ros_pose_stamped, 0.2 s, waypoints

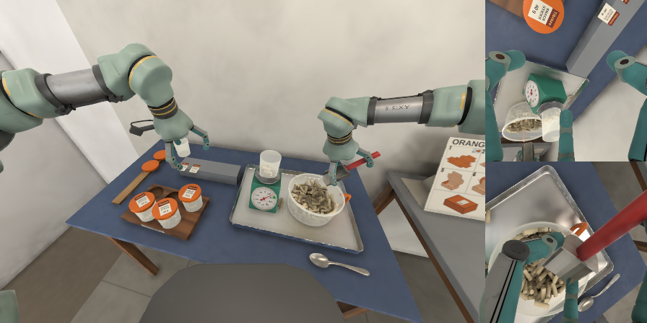R 531 -345 989, 16 -45 -88, -96 -26 -4, 89, tips 0 -11 147, 68 41 144, -54 42 145. L 516 170 1069, 26 -6 -96, 69 71 14, 97, tips 0 56 147, 49 -28 147, -49 -28 147. Base. Head 0 40. Camera 111 -1 1368, 76 0 -65, 0 -100 0
right_pose: {position: {x: 0.5314, y: -0.3453, z: 0.9889}, orientation: {x: 0.766, y: -0.593, z: 0.207, w: 0.134}}
right_gripper: {position: 0.0891}
right_thumb: {thumb_x: 0.0000, thumb_y: -0.0107, thumb_z: 0.1471}
right_index: {index_x: 0.0678, index_y: 0.0407, index_z: 0.1443}
right_middle: {middle_x: -0.0537, middle_y: 0.0416, middle_z: 0.1452}
left_pose: {position: {x: 0.5159, y: 0.1702, z: 1.0690}, orientation: {x: 0.379, y: 0.916, z: 0.023, w: 0.132}}
left_gripper: {position: 0.0966}
left_thumb: {thumb_x: 0.0000, thumb_y: 0.0564, thumb_z: 0.1468}
left_index: {index_x: 0.0489, index_y: -0.0280, index_z: 0.1468}
left_middle: {middle_x: -0.0486, middle_y: -0.0280, middle_z: 0.1470}
base: {forward: 0.0000, left: 0.0000, turn_left: 0.000}
head: {pan: 0.000, tilt: 0.699}

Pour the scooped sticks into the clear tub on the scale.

right_pose: {position: {x: 0.5075, y: -0.3329, z: 0.9867}, orientation: {x: 0.665, y: -0.700, z: 0.180, w: 0.189}}
right_gripper: {position: 0.0741}
right_thumb: {thumb_x: 0.0000, thumb_y: 0.0117, thumb_z: 0.1334}
right_index: {index_x: 0.0659, index_y: 0.0309, index_z: 0.1462}
right_middle: {middle_x: -0.0484, middle_y: 0.0205, middle_z: 0.1468}
left_pose: {position: {x: 0.5161, y: 0.1706, z: 1.0687}, orientation: {x: 0.379, y: 0.916, z: 0.022, w: 0.133}}
left_gripper: {position: 0.0974}
left_thumb: {thumb_x: 0.0000, thumb_y: 0.0571, thumb_z: 0.1467}
left_index: {index_x: 0.0495, index_y: -0.0276, index_z: 0.1466}
left_middle: {middle_x: -0.0490, middle_y: -0.0281, middle_z: 0.1470}
base: {forward: 0.0000, left: 0.0001, turn_left: 0.000}
head: {pan: 0.001, tilt: 0.699}
